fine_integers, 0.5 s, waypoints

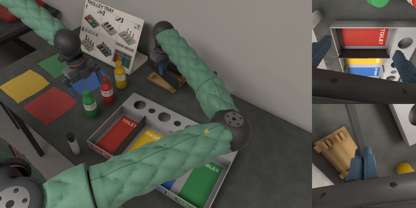R 827 -60 165, 0 0 -100, -97 25 0, 3. L 506 65 222, 2 -21 -98, 99 -13 5, 110. Base. Camera 121 -577 922, 52 41 -75, 62 -79 0
82695,-6014,16466,-19212,24815,-40,315,50555,6467,22211,22332,19486,-1854,11000,0,0,0

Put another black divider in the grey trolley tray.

68109,-15832,15707,-10728,29574,14,15,50531,6351,22239,22348,19499,-1833,11000,-1,-1,-5
